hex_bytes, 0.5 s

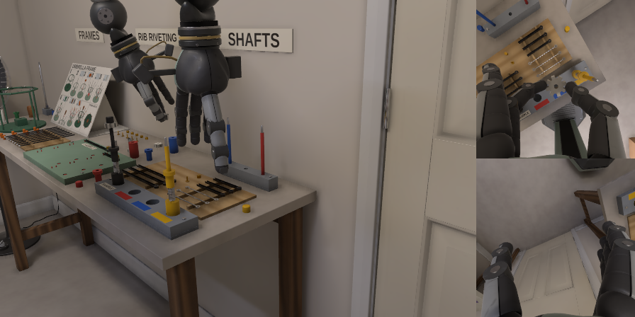R -55 191 633, 0 100 0, -33 0 94, 126, tips 0 -75 145, 23 74 147, 0 74 147, -23 74 147. L -189 212 998, 38 92 5, 10 1 -100, 26, tips 0 24 145, 23 -86 142, 0 -20 146, -23 -87 141. Base. Camera 465, -1 32 95, 100 4 0

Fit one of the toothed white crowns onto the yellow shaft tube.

7FF7FB802800800800000800800800800800800800800800800800800740AF889777780E957E9380080080080080080080080080080081180C800800800
